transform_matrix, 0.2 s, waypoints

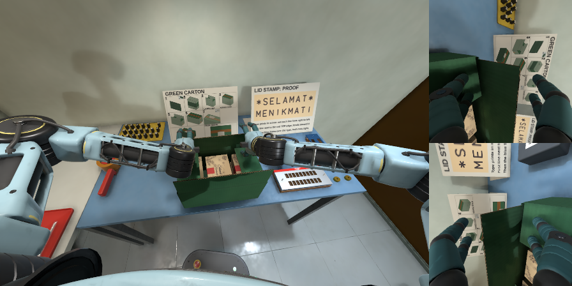R 551 -85 226, 76 18 -62, -61 -14 -78, 104, tips 18 -60 131, 19 60 131, -19 57 132, -19 -60 131. L 495 155 225, 76 19 -62, 60 14 79, 104, tips 19 60 131, 19 -60 131, -19 -57 132, -19 60 132. Base. Head 6 49. Camera 131 7 667, 65 6 -75, 10 -100 0
right matrix: 0.227 -0.605 0.763 0.551 -0.974 -0.144 0.176 -0.085 0.003 -0.783 -0.622 0.226; gripper: 0.104; thumb: 0.018 -0.060 0.131; index: 0.019 0.060 0.131; middle: -0.019 0.057 0.132; ring: -0.019 -0.060 0.131
left matrix: -0.232 0.604 0.763 0.495 0.973 0.136 0.188 0.155 0.010 0.785 -0.619 0.225; gripper: 0.104; thumb: 0.019 0.060 0.131; index: 0.019 -0.060 0.131; middle: -0.019 -0.057 0.132; ring: -0.019 0.060 0.132
base: 0.000 0.000 0.000
head: 0.098 0.851

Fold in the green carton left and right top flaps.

right matrix: 0.222 -0.728 0.648 0.527 -0.975 -0.166 0.148 -0.089 -0.001 -0.665 -0.747 0.210; index: 0.019 0.060 0.132; middle: -0.019 0.060 0.132
left matrix: -0.231 0.729 0.645 0.471 0.973 0.171 0.156 0.148 0.003 0.663 -0.748 0.210; middle: -0.019 -0.063 0.130; ring: -0.019 0.060 0.131
head: 0.101 0.851
